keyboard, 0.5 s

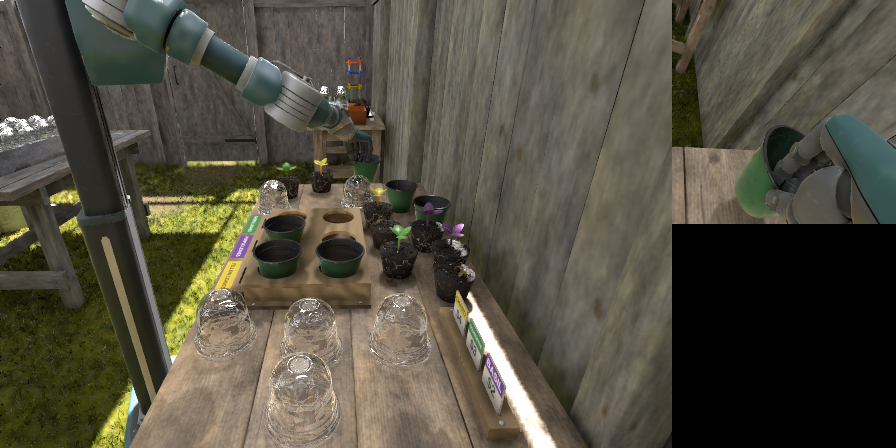R 65 347 1240, 12 97 20, 56 -23 79, 0, tips 16 38 124, 21 54 126, 4 52 124, -13 51 123, -28 51 109. Base. Camera 470, 0 43 90, 100 1 0

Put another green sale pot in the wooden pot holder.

> a26 r65 s89 thumb 0 -1 0 ring 1 -2 -1
